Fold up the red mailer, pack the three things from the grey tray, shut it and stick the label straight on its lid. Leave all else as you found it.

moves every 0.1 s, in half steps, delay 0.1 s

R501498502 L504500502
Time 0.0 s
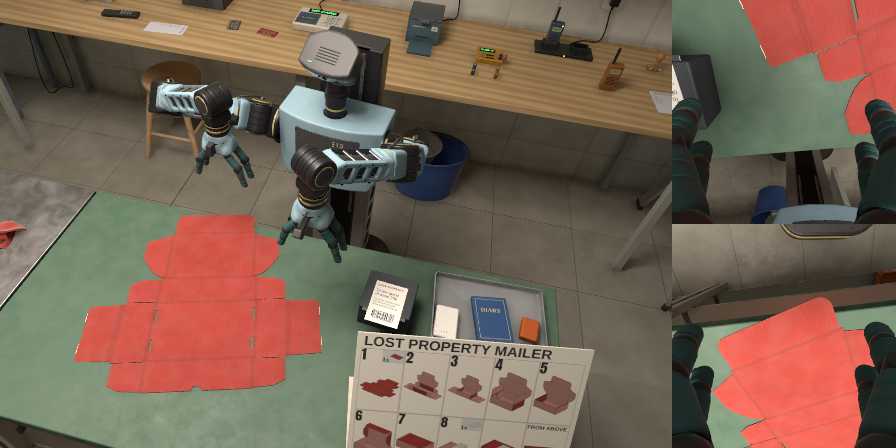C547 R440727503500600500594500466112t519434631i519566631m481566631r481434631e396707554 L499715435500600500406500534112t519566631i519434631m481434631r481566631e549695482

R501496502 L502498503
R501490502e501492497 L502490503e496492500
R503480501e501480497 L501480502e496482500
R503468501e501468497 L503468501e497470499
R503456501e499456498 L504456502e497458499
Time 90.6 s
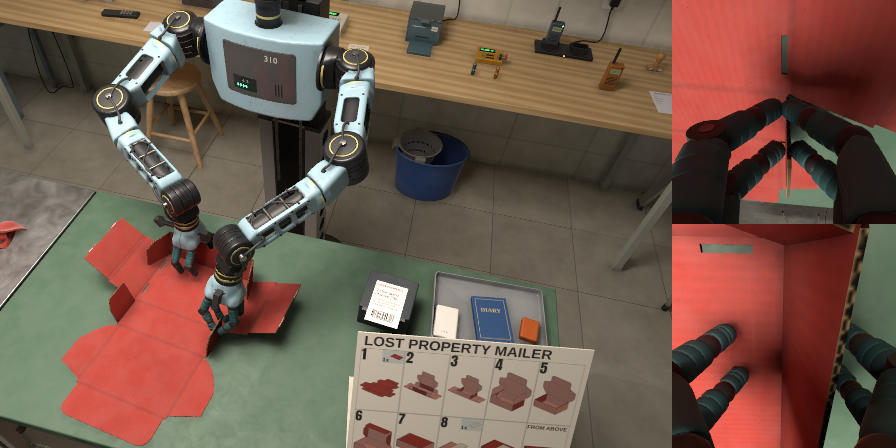C547 R424762457500600498532502595070t518458630i519544631m481544631r481464630e377690515 L449753407480595478593512465000t519505632i519492632m481494631r481513632e516681466

Lt500481489i500527483m500524484r500470483
Lt500475483i500535473m500533475r500463474
Lt500476484i500535474r500465475
L498500501
L499498507498500497500t500477485
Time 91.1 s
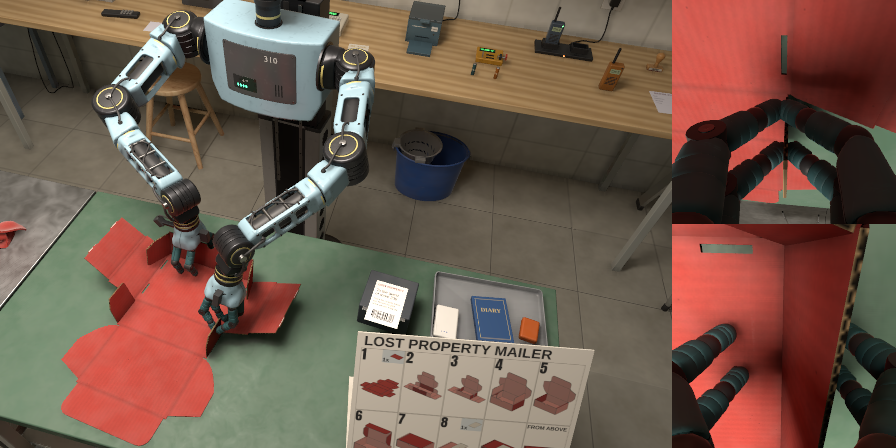C547 R424762457500600498532502595070t519458630i519544631m481544631r481464630e377690515 L449753407480595478593512465000t519503630i519493631m481495630r481508630e516681466

L499496514498502492500
L500494525497500486500
L500494532498498480500
L500496541499494478500
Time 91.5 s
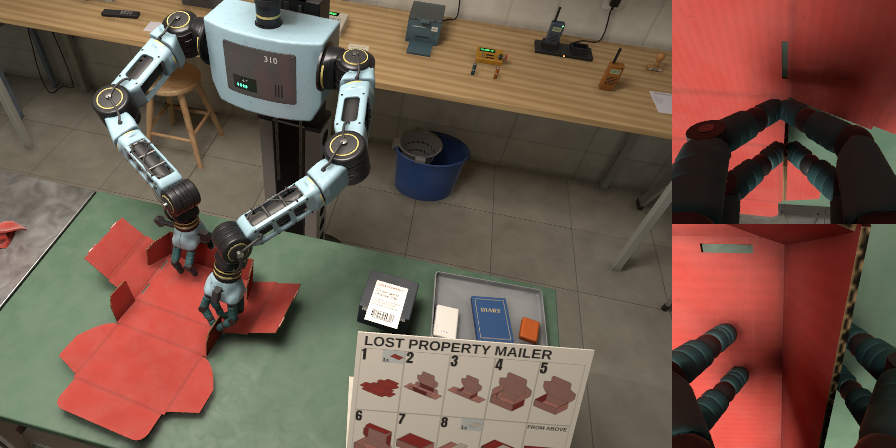C547 R424762457500600498532502595069t519459630i519544631m481544631r481464630e377690515 L449752408483596477593508465000t519503630i519493631m481495630r481508630e517680466

L499498544501488477500
L493504550501480477500
R493520504 L488508548501470477500e450492505
R487494505 L481514548503460477500e438500512
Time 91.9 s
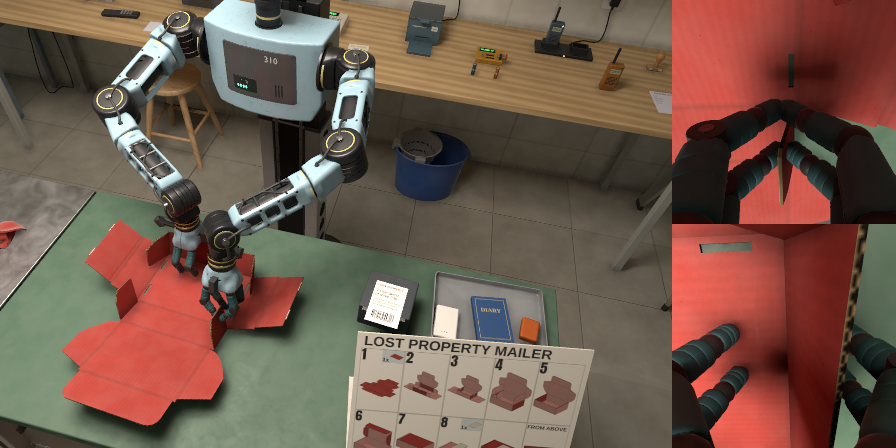C547 R425762457499600498532502595067t519461630i519544631m481544631r481463630e377690515 L450752414496597475595496470000t519503630i519493631m481495630r481508630e514678466

R480462509 L478518542506454483500e433506515
R469426510 L479520537509454492500
R463394516503502498500t500498500e456448516 L484518529510460501500
R452388516502508499500t500498500i500501500m500502500 L493518525509468508500m500534474
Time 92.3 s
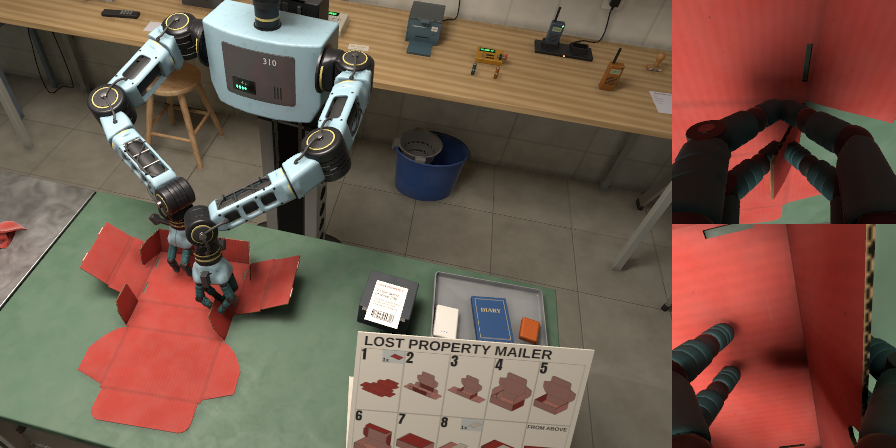C547 R422757458501600501532499595072t519456631i519544631m481544631r481456631e374688516 L446754420511597479599487493000t519503630i519493631m481494631r481507629e505678467

R445398508500520500500t500502497i500498498m500499500r500502498 L497518520510474513500
R445430496499540503500t500507500i500490500m500489500r500511500 L500522516509480516500r500467477
R451460486497560504500t500514500i500479499m500477498r500522499 L500526512509484516500
R461486480497574504500t500521497i500467494m500466491r500533492 L501528511509488516500m500536473
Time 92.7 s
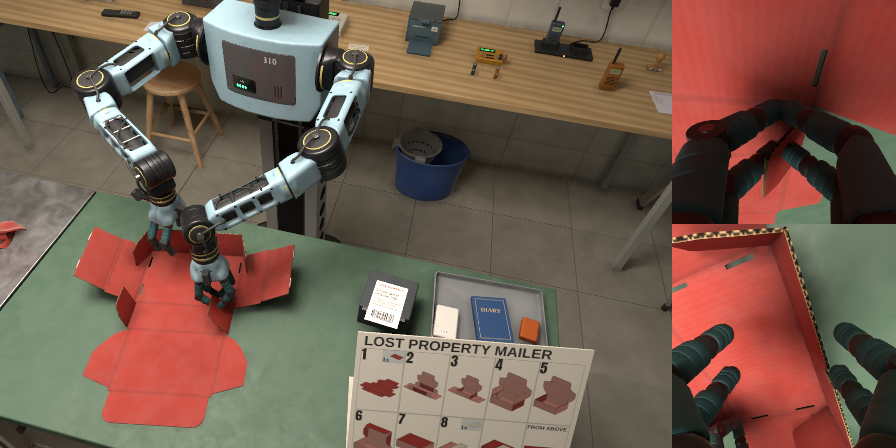C547 R414741459501600500541499591067t519458630i519542631m481542631r481458630e367680520 L445755424510598484599492508000t519503630i519493631m481492631r481506629e504679468

R469496478496580505500t500518496i500471492m500472490r500528491 L502530512509494516500r500468478
R474502478496580505500t500492491i500513491m500514491r500486491
R475504480494580506500t500486492i500523493m500523494r500478494e504496495
R475506480494580506500t500489492i500520493m500520494r500481494 L500530512508498507500
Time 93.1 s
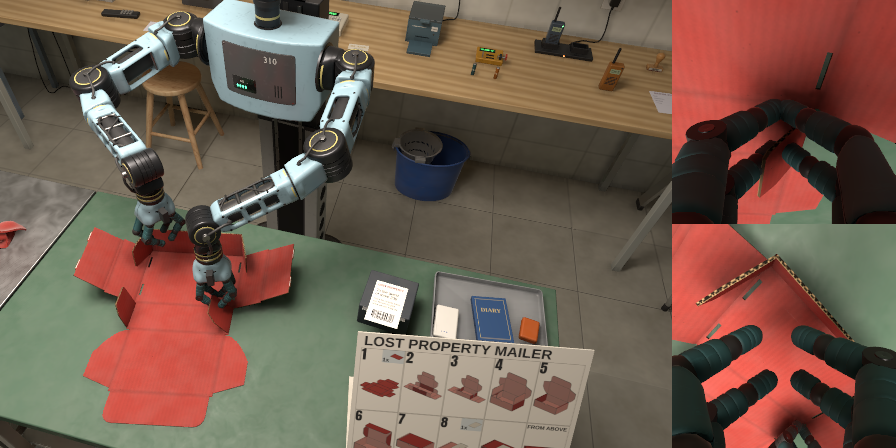C547 R408739456499600498575502566025t519475626i519516625m481516623r481484624e366680520 L445755424505599485599497512000t519503630i519493631m481491631r481506628e507679467

R475506480494580506500t500501494i500505494m500504494r500496494
R475506480494580506500t500505494i500497494m500497494r500503494
R474506478494580506500t500507494i500494494m500494494r500505494
R474506478494580506500t500505495i500495495m500495495r500505495
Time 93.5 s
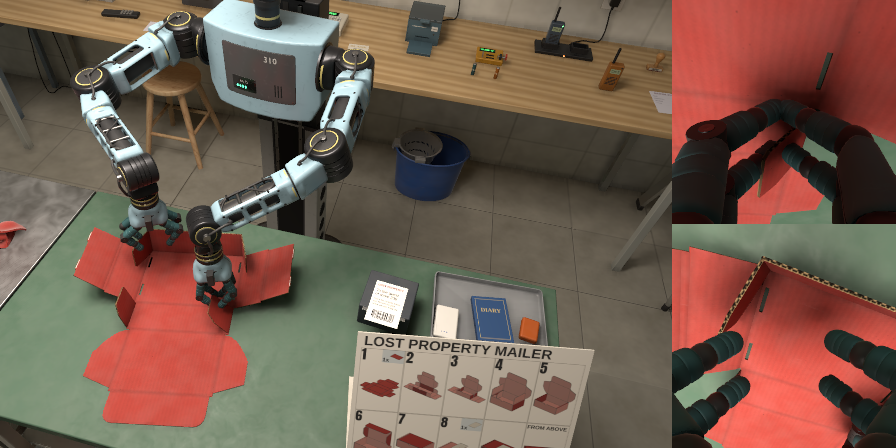C547 R404740453495600497596506526049t519467617i519533617m481532617r481468617e367680519 L445755424505599485599497512000t519503630i519493631m481491631r481506627e507679467

R477506479494578506500t500504496i500496495m500496496r500504496
R479506482496570505500t500501499i500498499m500498499r500502499
R482506485496558505500t500506498i500491496m500491496r500509496
R488504491497538502500t500501500i500499500m500499500r500501500
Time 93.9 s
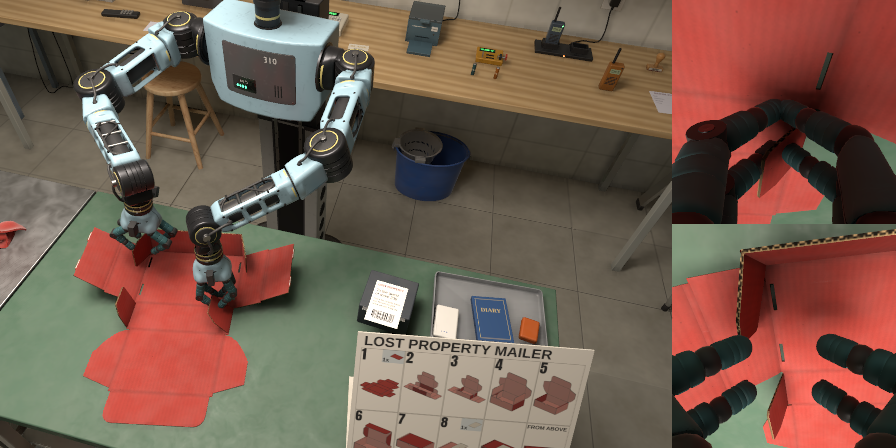C547 R400741449490599497598509481038t519473611i519528612m481527612r481473612e369681518 L445755424505599485599497512000t519503630i519493631m481491631r481506627e507679467

Rt500504498i500494497m500494497r500506497
Rt500498500i500503500m500503500r500497500
hold
Rm500504501r500496501
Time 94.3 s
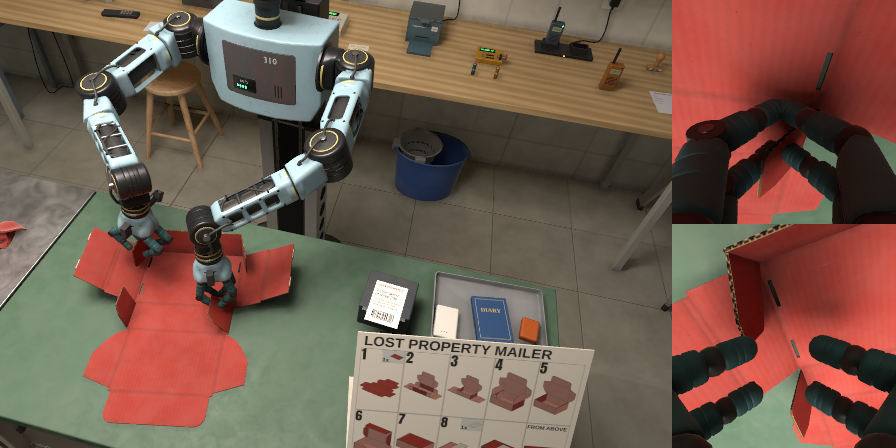C547 R398741448489599498593510465030t519476610i519523610m481522610r481478610e370681517 L445755424505599485599497512000t519503630i519493631m481491631r481506627e507679467

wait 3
R499502498
hold
R501502497
hold
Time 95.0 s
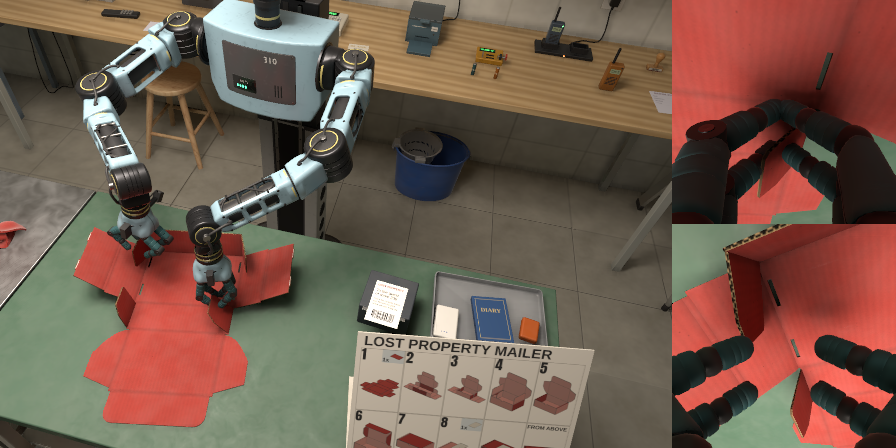C547 R398741448489599497593510465036t519474611i519526611m481526611r481474611e370681517 L445755424505599485599497512000t519503630i519493631m481491631r481506627e507679467

hold
hold
R503498501499474498500t500498502i500502502m500502502r500498502 L503514505505502504500
R505494502501446497500t500495504i500505504m500505504r500495504e490488506 L504500500499508503500
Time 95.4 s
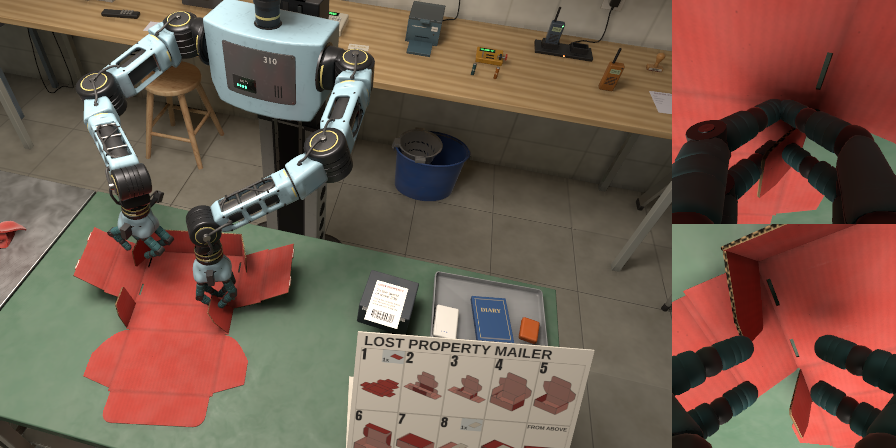C547 R398741448489599497593510465036t519474611i519526611m481526611r481474611e370682517 L445755424505599485599497512000t519503630i519493631m481491631r481506627e507679467

R508492502500424496500 L512496498496514500500
R511492503499418494500t500494504i500507505m500507505r500493505 L521494497489520497500
R512492505499416494500t500495504 L530496499485522494500
R514490504499416494500t500493505i500507506m500507506r500493506 L531498501485520494500
